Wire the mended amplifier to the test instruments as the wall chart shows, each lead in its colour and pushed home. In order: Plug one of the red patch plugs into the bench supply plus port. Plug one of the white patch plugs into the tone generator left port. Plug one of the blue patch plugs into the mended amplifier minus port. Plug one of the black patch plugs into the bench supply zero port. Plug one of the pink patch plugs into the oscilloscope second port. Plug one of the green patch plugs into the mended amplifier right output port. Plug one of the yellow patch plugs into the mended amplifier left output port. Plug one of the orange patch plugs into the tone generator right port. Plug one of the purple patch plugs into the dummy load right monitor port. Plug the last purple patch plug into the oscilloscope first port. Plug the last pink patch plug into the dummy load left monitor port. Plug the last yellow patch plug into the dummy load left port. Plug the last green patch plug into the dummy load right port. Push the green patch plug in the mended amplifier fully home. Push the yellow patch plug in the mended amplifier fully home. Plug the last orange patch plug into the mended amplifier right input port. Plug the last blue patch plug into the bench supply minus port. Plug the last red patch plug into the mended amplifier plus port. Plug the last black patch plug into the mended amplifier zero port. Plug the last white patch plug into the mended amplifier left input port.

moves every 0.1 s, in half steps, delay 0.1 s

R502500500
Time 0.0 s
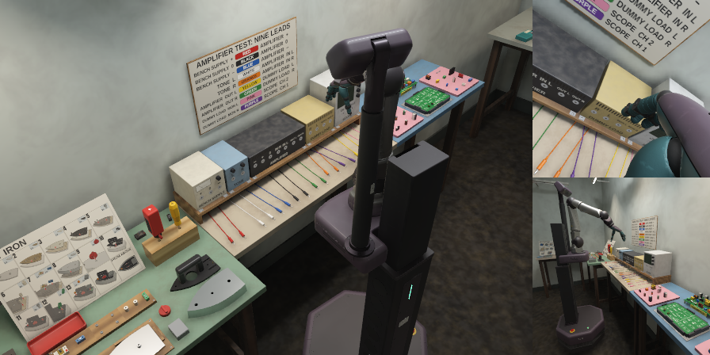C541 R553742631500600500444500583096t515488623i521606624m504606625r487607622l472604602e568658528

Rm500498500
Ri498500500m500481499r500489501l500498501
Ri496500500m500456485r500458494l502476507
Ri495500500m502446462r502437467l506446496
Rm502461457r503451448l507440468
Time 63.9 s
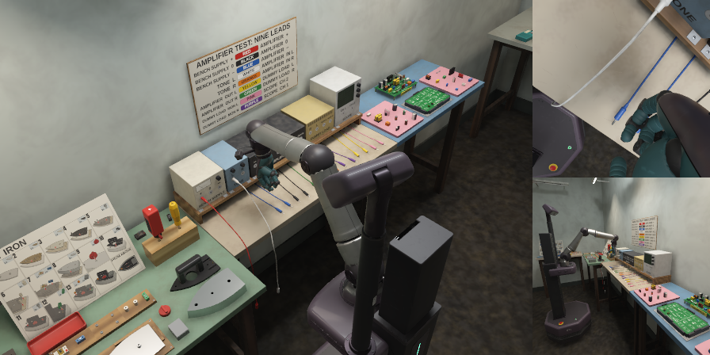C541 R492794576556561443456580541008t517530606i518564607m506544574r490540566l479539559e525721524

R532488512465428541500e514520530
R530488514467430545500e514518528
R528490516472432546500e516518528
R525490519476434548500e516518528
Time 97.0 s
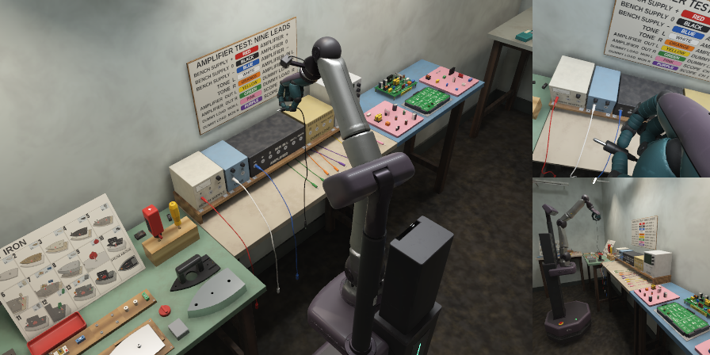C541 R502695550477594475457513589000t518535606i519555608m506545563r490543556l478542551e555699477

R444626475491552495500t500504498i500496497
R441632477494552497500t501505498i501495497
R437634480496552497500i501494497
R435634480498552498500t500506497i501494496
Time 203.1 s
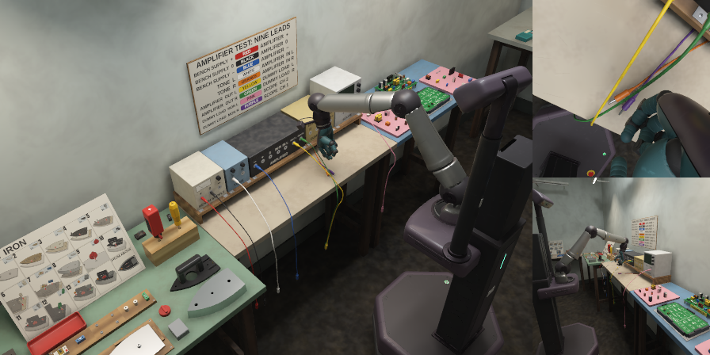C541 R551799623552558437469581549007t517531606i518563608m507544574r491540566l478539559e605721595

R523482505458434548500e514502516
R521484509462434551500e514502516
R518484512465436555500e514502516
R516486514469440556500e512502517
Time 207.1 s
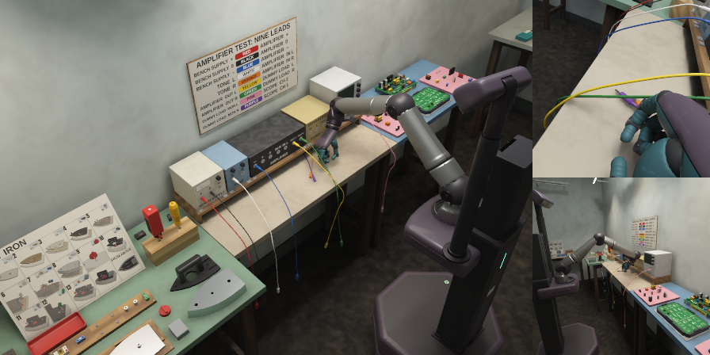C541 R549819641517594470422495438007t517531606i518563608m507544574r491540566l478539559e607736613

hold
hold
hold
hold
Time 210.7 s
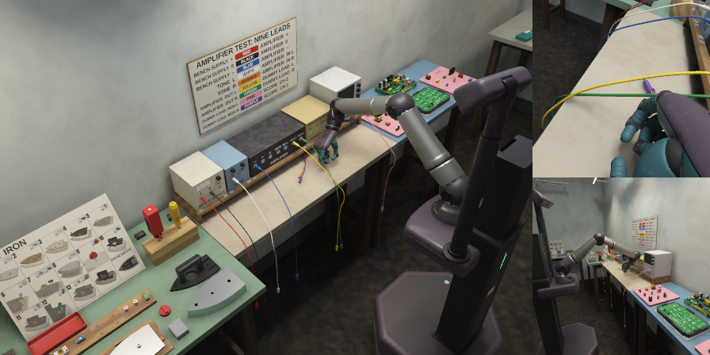C541 R549819641517594470422495438007t517531606i518563608m507544574r491540566l478539559e607736613

hold
hold
R505478489508512501500t500495500i499504500
R505458477516524502500t500493500i499507500
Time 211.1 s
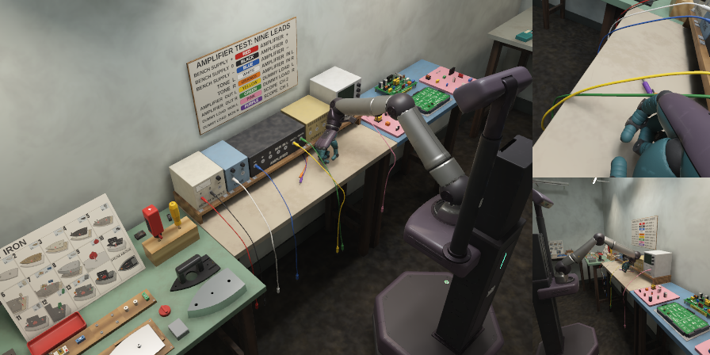C541 R549819641517594470421495438008t517531606i518564608m507544574r491540566l478539559e607736613

R501444462520536501500
R490444455520542499500
R475452449516546498500
R461458445512548498500
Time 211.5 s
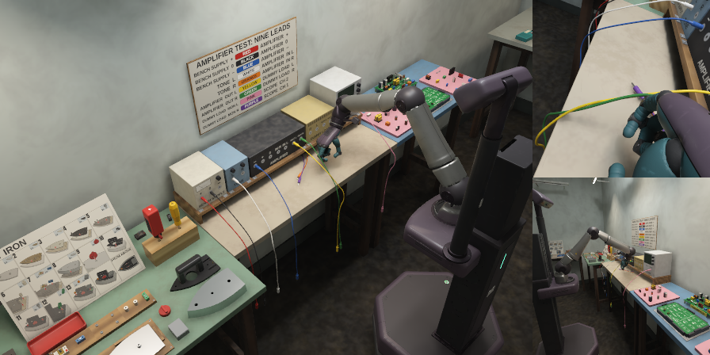C541 R548812636512597477411500454018t517524606i517570608m507544574r491540566l478539559e611724604

R450466444508548499500i500500499
R443476447506548499500
R436486454502548500500
R428498459500548502500
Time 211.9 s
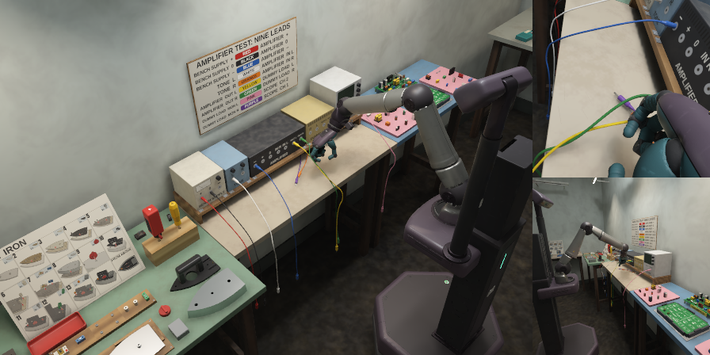C541 R540807628508597479402503478018t517524606i517570607m507544574r491540566l478539559e614715592

R423508466498550502500
R419518470497548504500
R423528480497544504500
R430538489497540504500
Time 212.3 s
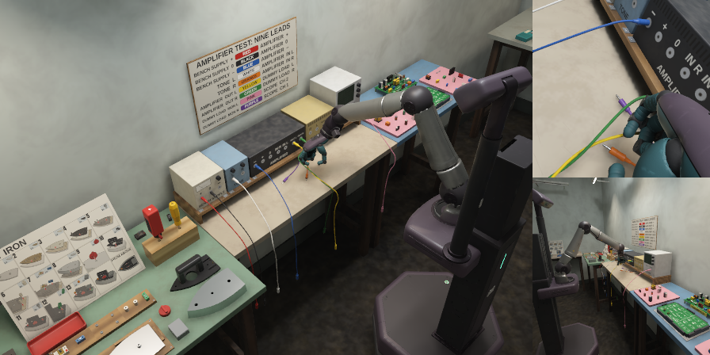C541 R528809623501597476400502505018t517524606i517570607m507544574r491540566l478539559e611713586

R444552503497532504500i500501501r499500501
R457562514498522502500e456532518
R474552514e464530517
R485536508500504500500
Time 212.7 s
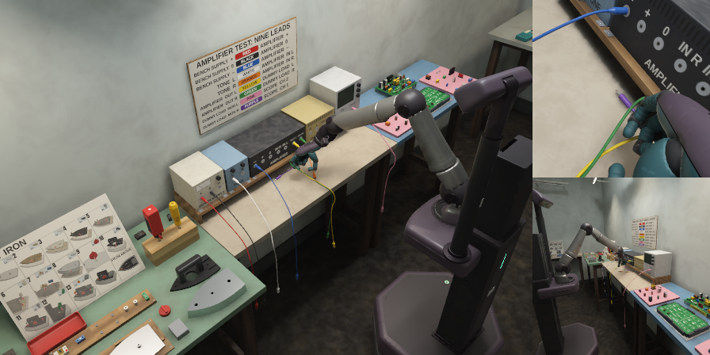C541 R519816624494597475403499524018t517524606i517570608m507544574r490540566l478539559e606716586

Rl501500500
hold
hold
hold
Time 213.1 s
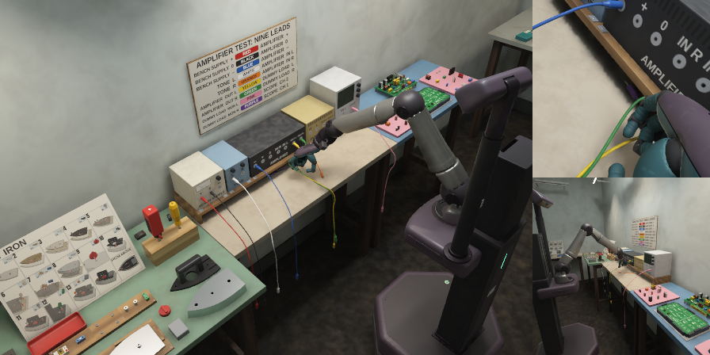C541 R518817625491597479404497526018t517524606i517570608m507544574r490540566l479539560e605717587

hold
Rr501500500
Ri500501499
R498514496t500501500i500499499
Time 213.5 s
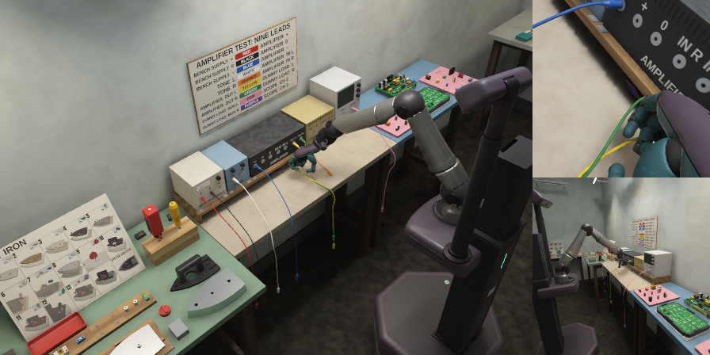C541 R518817625491597479404497527018t517524606i517570608m507544574r490540566l479539560e605717586

R512500484493490495500t500503499i500497499m500500499r500500499
R534482467497484492500t500501500i500499500m499500500r499500500
R553458457499476492500
R563434458501470494500i500501501
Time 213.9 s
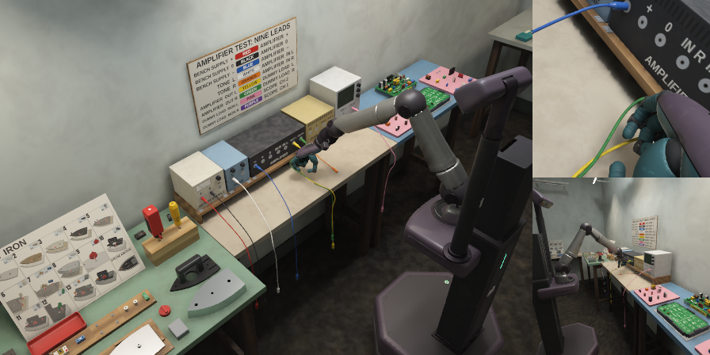C541 R521816623493598479403498523015t517526606i517568607m506544574r490540566l479539560e606716585

R571418475501466496500
R574414492500462498500m501500500
R575430518498458498500
R576452543496454499500
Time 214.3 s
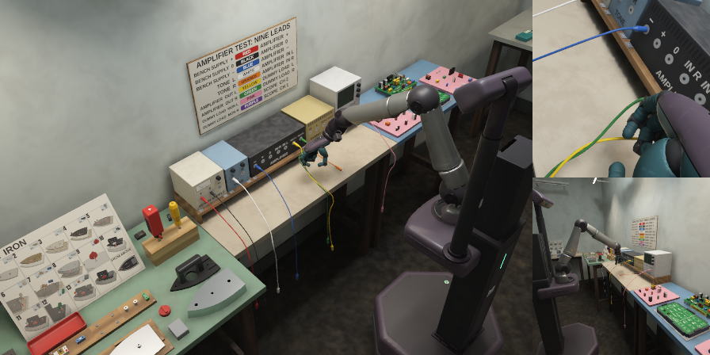C541 R531805619498598479400500507016t517525606i517569608m506544574r490540566l479539560e615710581

R579476562496452499500
R579496576496452499500
R571514583494454499500e484542577
R562532587494456499500
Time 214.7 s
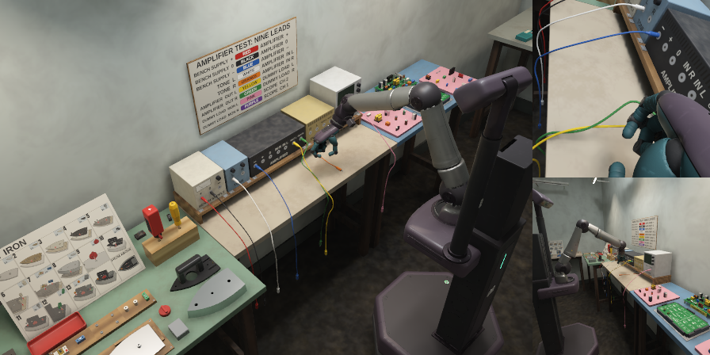C541 R543801628504597478402500482016t517525606i517569608m507544574r490540566l479539560e618711587

R548550591494458499500
R536566592496458499500
R524560576496468499500
R514540547498480500500
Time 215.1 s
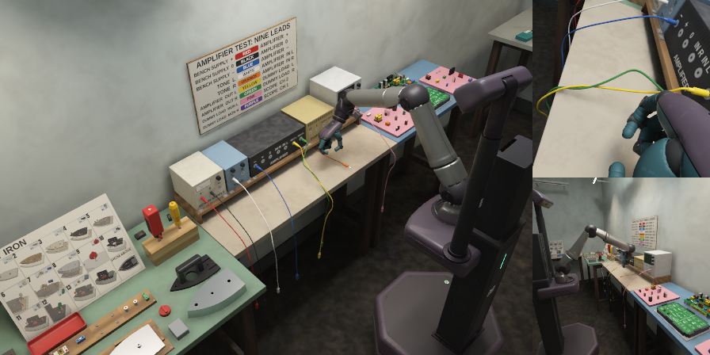C541 R550810644511597477409500458016t517525606i517569608m507544574r490540566l479539560e612724604

hold
hold
hold
hold
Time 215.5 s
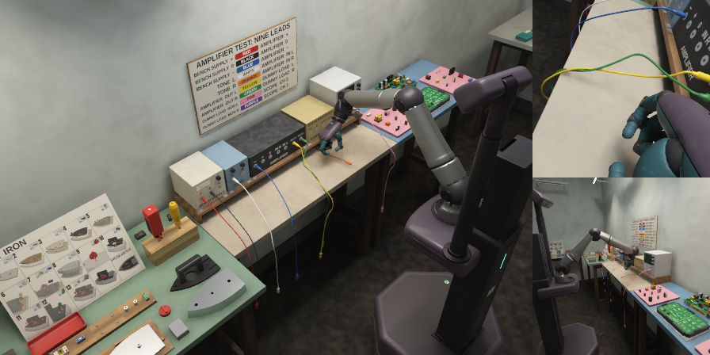C541 R551812647512597477411500454016t517525606i517569608m507544574r490540566l479539560e612727607

hold
hold
R517506504500488500500
R531512508500474500500
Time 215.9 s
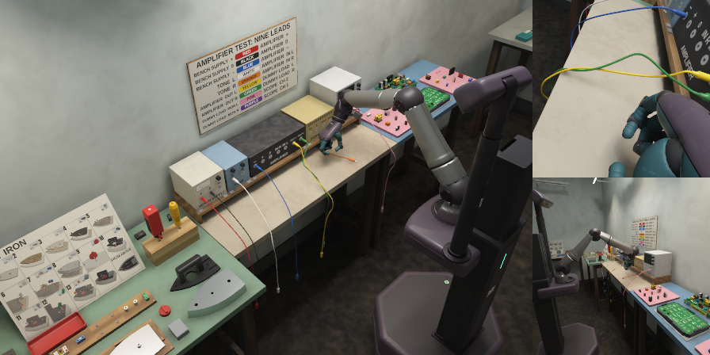C541 R551812647512597477412500453016t517525606i517569608m507544574r490540566l479539560e612727608

R544520512500464500500
R548520514500458500500
R550522514500458500500
R550522514500456500500
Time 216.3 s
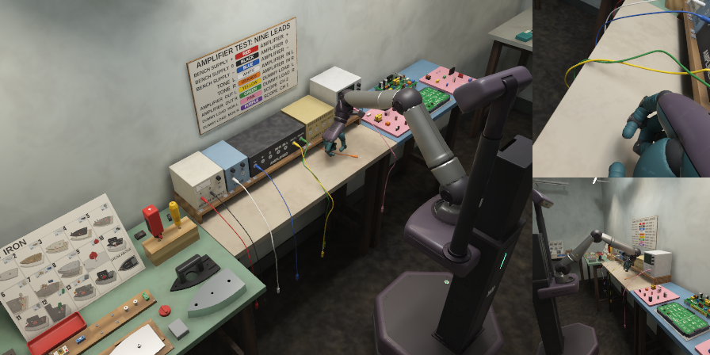C541 R557815649516597480421500438016t517525606i517569608m507544574r490540566l479539560e612730611

R550522512500456500500
R548520512500458500500
R538514509500470500500
hold
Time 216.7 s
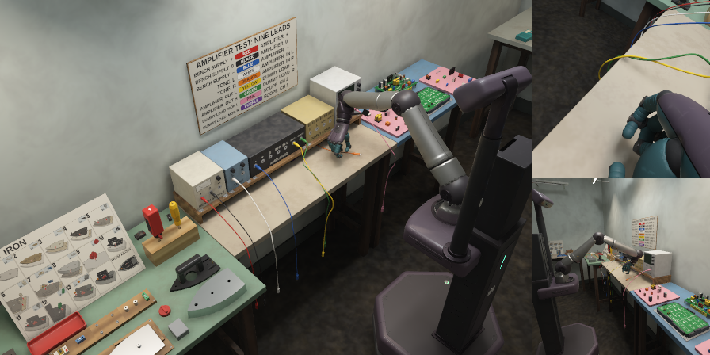C541 R565819651520597484439500421016t517525606i517569608m507544574r490540566l479539560e611735615

hold
hold
hold
hold
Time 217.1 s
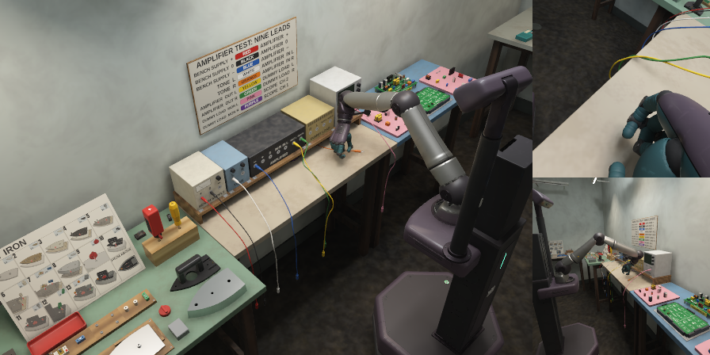C541 R567819652521597485441500419016t517525606i517569608m507544574r490540566l479539560e611735615

hold
hold
R543502601529524518500t499497500i499503500e536494515
R581510689551544534500t498490501i499510499e571498535
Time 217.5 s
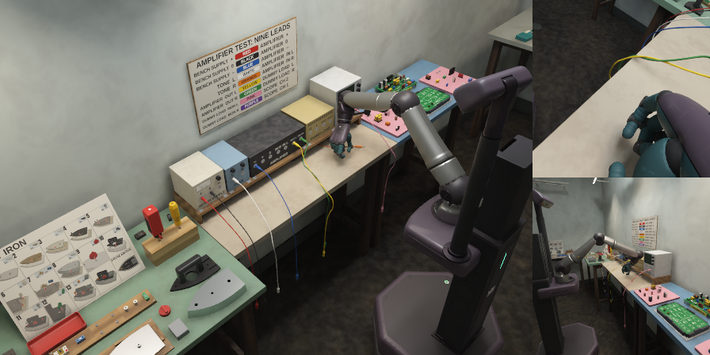C541 R567819654519597487440501420017t517525606i517570608m507544574r490540566l479539560e612735616

R588530698551544534500e572510543
R564548639535528524500t500494500
R531550567
R512538527
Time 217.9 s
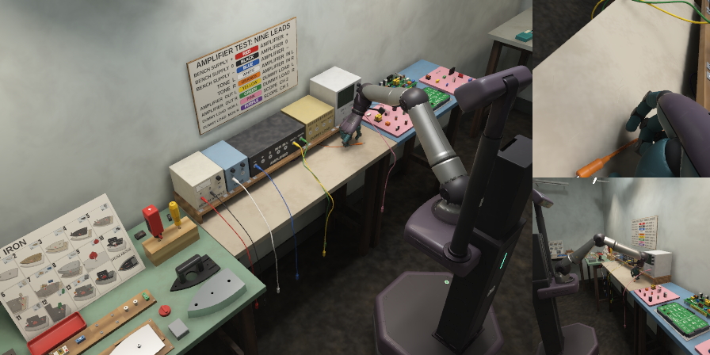C541 R577824679504600505426506433030t516516607i516578607m507544574r490540566l479539560e620736621

R505520509504502501500
R502510502
hold
Ri500500502
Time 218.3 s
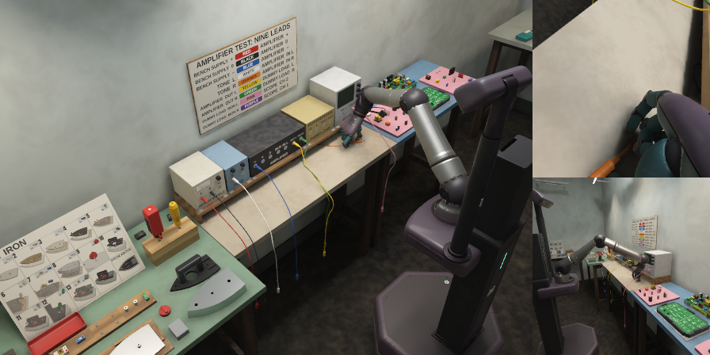C541 R577827681502600507425506434030t516516607i516579606m507544574r490540566l479539560e621738623

Ri499500502
Ri499500503
hold
Ri499500503
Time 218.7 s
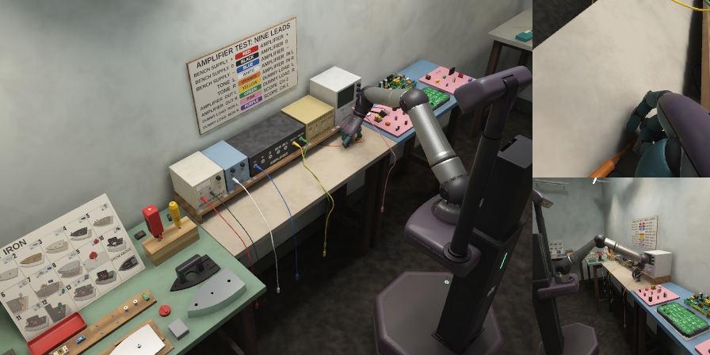C541 R577827681502600507425506434030t516516607i516578606m507544574r490540566l479539560e621738623

R505506493499498496500t501512500i501489502
R505504479497496494500t501512499i501489501
R508504465495492493500t501507500i501495501
R506502455493490491500t500502498i500498499m500500499r500500499l500500499
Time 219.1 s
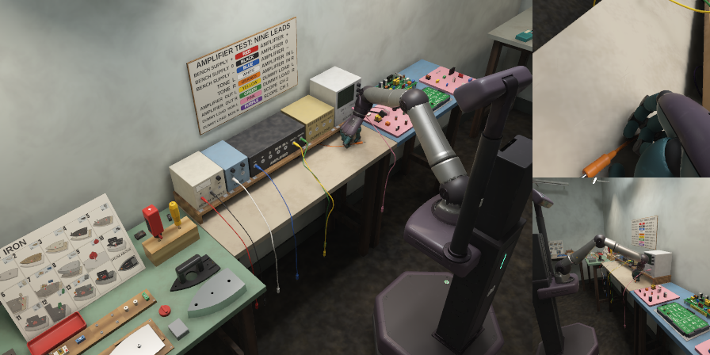C541 R577827680503600506426507433015t517526607i517568607m507544574r490540566l479539560e621738623

R503502449491488491500t500508496i501492496m500500497r500500497l500500497
R499500448491488489500t502517493i503484493
R495498448491488489500t502517493i503484493m500500497r500500497l501500497
R494496450491488489500t502511497i502491498m500500497r500500497l501501498
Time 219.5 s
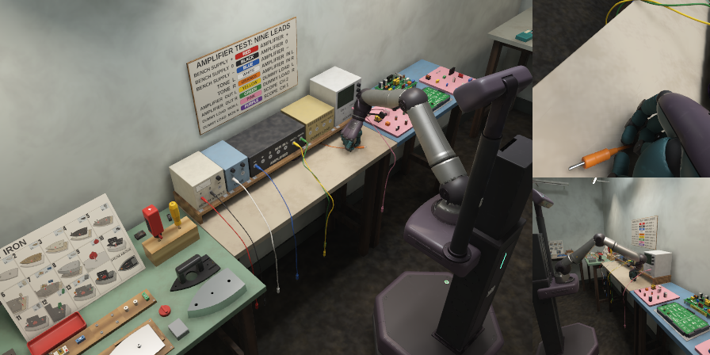C541 R578828672508600502430507428000t518538602i519556601m507544571r490540563l479539557e620736621

R492498451491486489500t499487506i497512507m499500502r500500502l500500502
R490500453491486489500m499500504r500501504l500499503
R488500457491486489500m500500504
R487500459490488487500t500493502r500500502l500500502
